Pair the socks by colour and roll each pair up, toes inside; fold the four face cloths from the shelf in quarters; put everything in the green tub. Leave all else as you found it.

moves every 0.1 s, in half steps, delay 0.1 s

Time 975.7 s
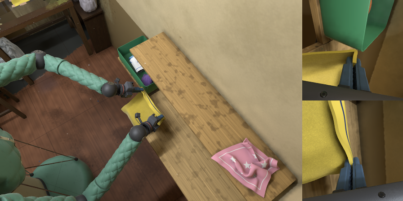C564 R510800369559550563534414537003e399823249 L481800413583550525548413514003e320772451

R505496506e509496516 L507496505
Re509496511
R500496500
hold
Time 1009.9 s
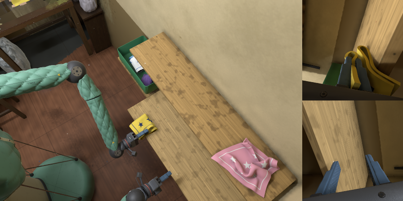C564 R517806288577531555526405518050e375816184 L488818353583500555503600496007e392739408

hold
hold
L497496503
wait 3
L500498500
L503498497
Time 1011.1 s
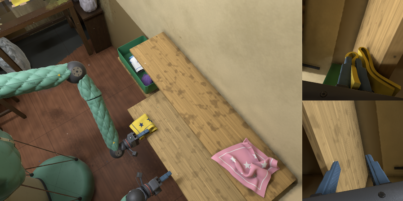C564 R517806288577531555526405518050e375816184 L489818353583500555503600495012e392739407

L497490500
L497488500500500500508
L497488500
hold
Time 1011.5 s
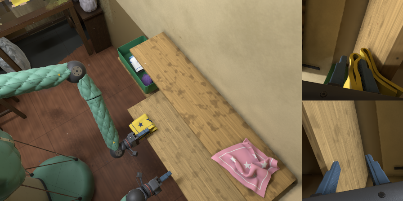C564 R517806288577531555526405518050e375816184 L489817353583500555503600495024e392738407

hold
L497496500
L499496498
L502496496
L503496492
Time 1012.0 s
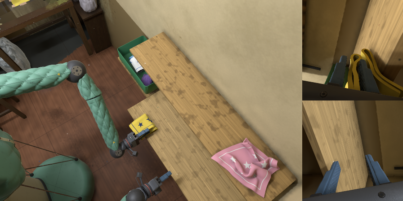C564 R517806288577531555526405518050e375816184 L490816352583500555503600495024e393738407

L506496489
L508496485
L510496484
L511496482
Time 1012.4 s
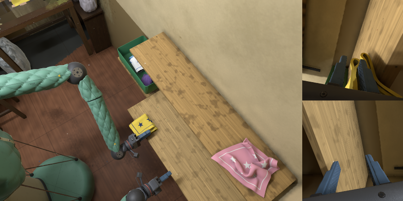C564 R517806288577531555526405518050e375816184 L492816350583500555503600495024e394738405

L513496481
L513496481
L511496482
L508498485
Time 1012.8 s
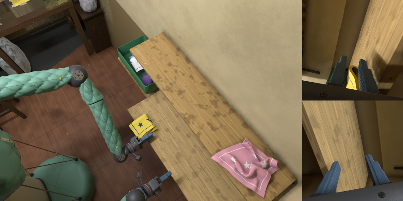C564 R517806288577531555526405518050e375816184 L495816345583500555503600496024e396739400

L507498486
L505496490
L502496493
hold
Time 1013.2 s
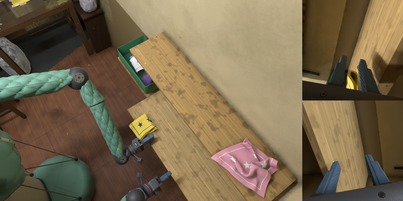C564 R517806288577531555526405518050e375816184 L497816343583500556503600495024e396740398

hold
hold
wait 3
L489496494499500498504
L478496487497500497508
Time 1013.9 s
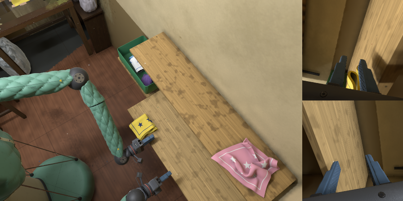C564 R517806288577531555526405518050e375816184 L497816343583500555503600495024e396740398

L463498479496500495500
L452498472493500495506
L447498466490500495500e498516491
L446498465489500494504
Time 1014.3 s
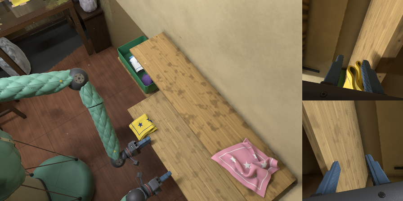C564 R517806288577531555526405518050e375816184 L489816338583500555505599491036e395742398

L453498470489500491500
L462500477485500489504
L473500487480500486500
L478500496473500481503
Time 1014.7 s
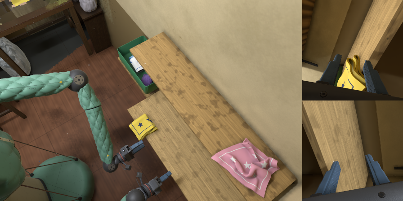C564 R517806288577531555526405518050e375816184 L481817332584500555511598483044e394745398

L479500503462500475500
L476502505451500468503
L475502511443500462500
L475504514439500457504
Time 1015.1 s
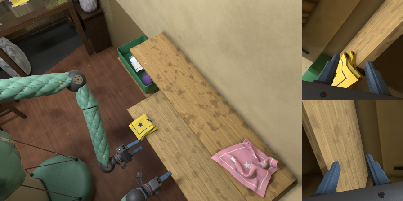C564 R517806288577531555526405518050e375816184 L476818332583501555530583453050e386757404

L475504517434500454500e449564523
L476504515430500452503e446562523
L479504518430500452500e443562520
L479506518431500454503e443560517
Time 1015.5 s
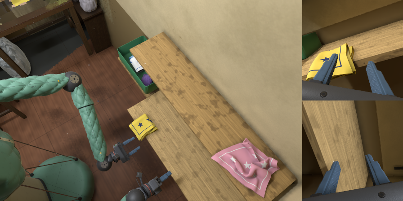C564 R517806288577531555526405518050e375816184 L472819335583501555549544425057e377766409

L480504520434500454500e444556514
L483504517439500457505e450550509
L486504517443500462500e454544505
L486506515443500462505e454544502
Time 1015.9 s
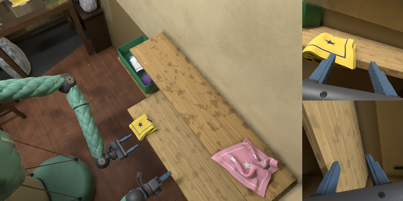C564 R517806288577531555526405518050e375816184 L468820339583500555555488417065e365778413

L487506516445500460500e453542501
L487508516442500460505e453542498
L487508519441500459500e453542498
L489508518442500460505e455540497
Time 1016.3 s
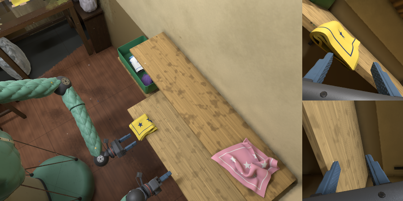C564 R517806288577531555526405518050e375816184 L466822342583500555545441433075e355787414

L490508516443500462500e456538495
L489506518445500463505e459532496
L490506516449500465500e464530494
L491506513454500468505e468526493
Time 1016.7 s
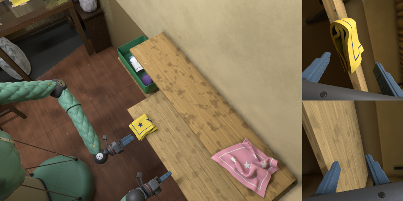C564 R517806288577531555526405518050e376816184 L464825347583500555521407469085e343796414

L493506514461500473500e475520492
L495504512468500478505
L499500508478500484500
L500500506487500491500
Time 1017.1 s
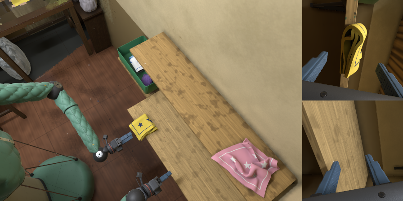C564 R517806288577531555526405518050e376816184 L463826349583500555505400494095e338799413

L508498509493500495500
L516498513
L527496519
L534496524
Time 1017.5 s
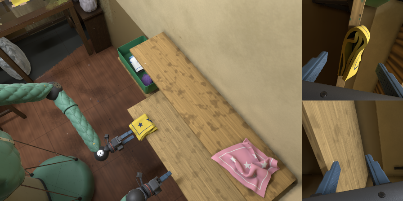C564 R517806288577531555526405518050e376816184 L466827351583500555500400500095e338799413

L536496527e523486502
L533496527e523484502
L527496522e518488500
L517498514
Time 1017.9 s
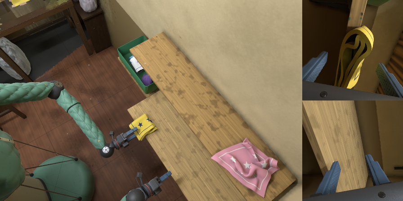C564 R517806288577531555526405518050e376816184 L474827357583500555500400500095e342797413

L508496506
hold
hold
hold
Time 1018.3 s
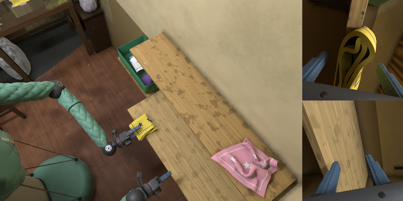C564 R517806288577531555526405518050e376816184 L475827358583500555500400500095e342796413

L498498501500500500491
L498496501
hold
hold
L497496500499500498490
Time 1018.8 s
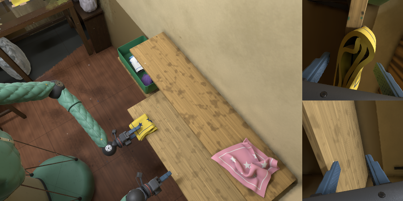C564 R517806288577531555526405518050e376816184 L476826358583500555500400500086e342796413

L497494500
L497492500500500500490
L498490501
L498490501500500500490
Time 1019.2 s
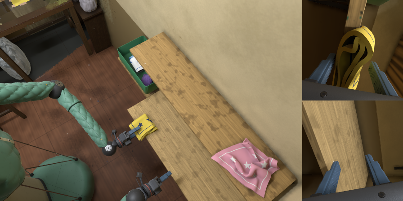C564 R517806288577531555526405518050e376816184 L476826358583500555500400500066e342796413

L497492500
L497492500500500500490
L497492500
L498492501
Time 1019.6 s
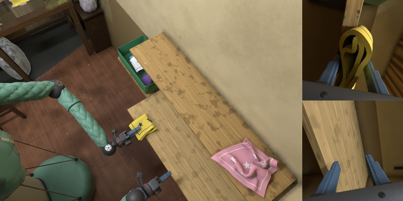C564 R517806288577531555526405518050e376816184 L476824358583500555500400500046e342796414

hold
L497496500500500500490
L497496500
hold
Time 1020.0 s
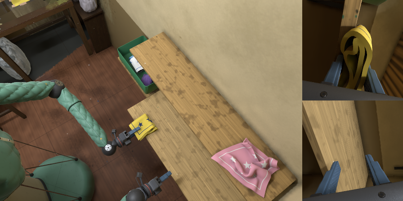C564 R517806288577531555526405518050e376816184 L476824358583501555500400500036e342796414

hold
hold
L497496500502500499490
L497496500502500499490
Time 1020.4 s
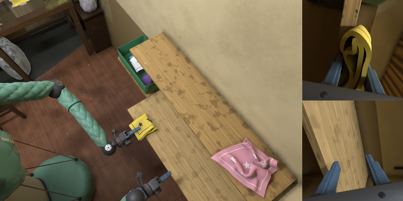C564 R517806288577531555526405518050e376816184 L476824358583500555500400500026e342796414

L497496500499500498490
L498496501499500498490
L497498503500500500490
L497498500500500500490
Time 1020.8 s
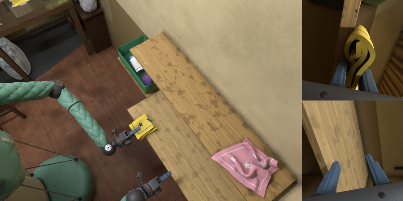C564 R517806288577531555526405518050e376816184 L476824358583500555500400500018e342796414

L497496500500500500491
L497496500500500500491
L498496501500500500491
hold
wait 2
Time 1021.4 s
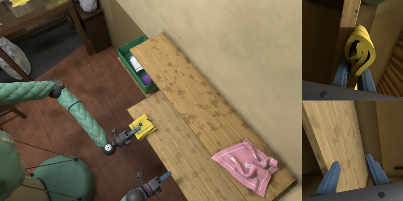C564 R517806288577531555526405518050e376816184 L476824358583500555500400500018e342796414

hold
L496492501498500501500
L496486501497500503500
L494474502497502505500
L493464504495502507500e503484519
L491456505494502511500
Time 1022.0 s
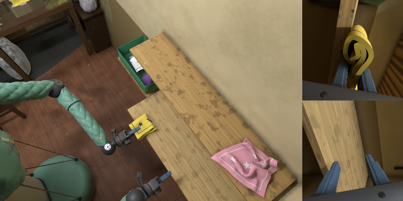C564 R517806288577531555526405518050e376816184 L475822358583503555502400502018e342796415

L491452505492502512500
L490448506491502513500
L488444508491502513500e501478526
L488444508492504515500e505476527
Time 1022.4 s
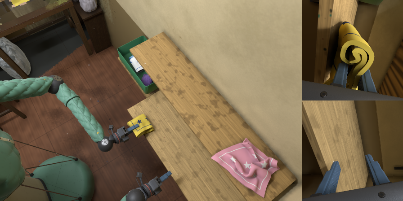C564 R517806288577531555526405518050e375816184 L474812359584513553511401507017e341792420

L488446510490504516500e504476526
L488452513489504515500e501478523
L488452513491504513500
L484462519492504515500
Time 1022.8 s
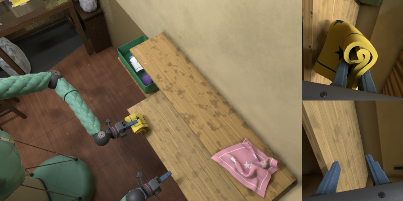C564 R517806288577531555526405518050e376816184 L471801362583528549524404515016e340786428

L481464527490504516492
L476464539490504516492
L470464547490506519492
L464462563489506520493e467456560
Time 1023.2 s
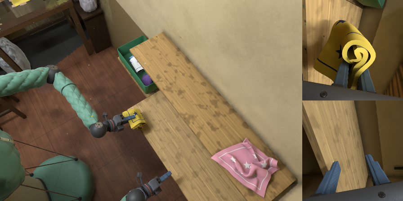C564 R517806288577531555526405518050e376816184 L468795366580539545534408519015e338782433

L459464569489508520493
L458464576490508522493
L456464583488510523500
L454466587488510523500
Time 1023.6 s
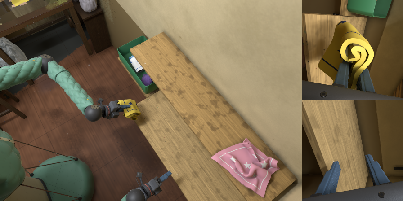C564 R517806288577531555526405518050e376816184 L460787381575555537549416524014e328773447

L452468591490510522500
L453468593491512521500e434430562
L455470595491512521495
L456474590493512519495
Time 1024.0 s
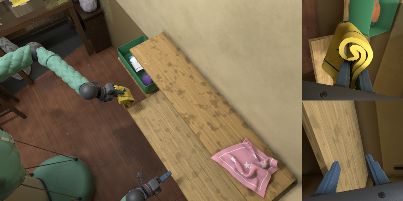C564 R517806288577531555526405518050e376816183 L451781400568569526564427525011e314760460

L460476588494514518495
L466480583496514517500
L472484577496514514500
L478488569498516510500
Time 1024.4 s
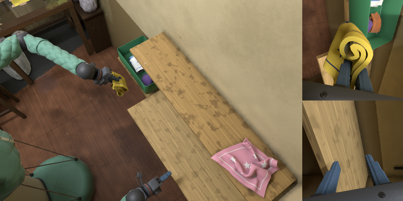C564 R517806288577531555526405518050e376816183 L443776418561578517575437522010e300747469

L485490563500516506500
L494494558501518504500
L503496556501520502500
L513498558500524500500
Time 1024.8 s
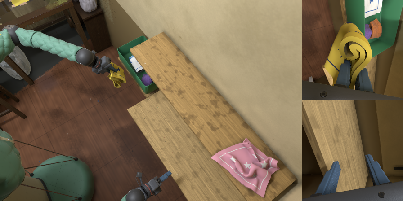C564 R517806288577531555526405518050e376816183 L441775433558581509580441512010e290740473

L521498561500526500500
L529496565502530499500
L535496565502532499500
L536496564500532497500
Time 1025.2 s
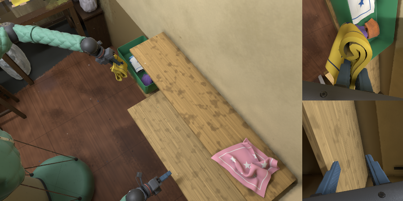C564 R517806288577531555526405518050e376816183 L446775447559581497580441496010e290737474

L541496563500532497500
L541494560502532496500
L543496558502534496500
L540496550500532494500e557504490
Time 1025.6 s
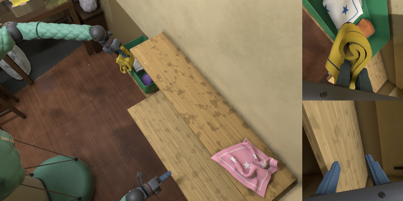C564 R517806288577531555526405518050e376816183 L455775460558579482576439478010e298737473

L539496543499530496500
L536494535499526496500
L532496528500524494500
L530496516499522493500
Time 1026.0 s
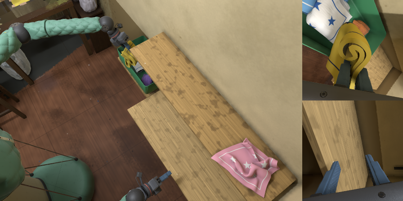C564 R517806288577531555526405518050e375816183 L463775469556577469568436464010e308738471

L529496506496520490500
L533500498491518487500
L536500493490518482500
L538502486489518481500
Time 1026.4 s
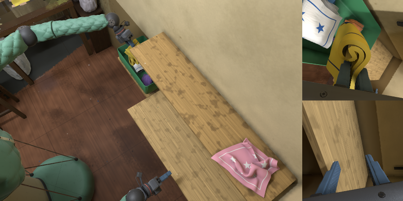C564 R517806288577531555526405518050e375816183 L470775471556571458558430458010e316742467

L537504481487518482500
L537504476486516483500
L536504474486512483500e555526469
L533506471488508486500
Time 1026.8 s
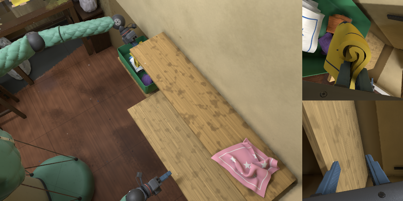C564 R517806288577531555526405518050e375816183 L478776468558561446545421459010e323747463

L530506471491506489500
L529506470495504491500
L531508465498502494500
L535512461497502497500
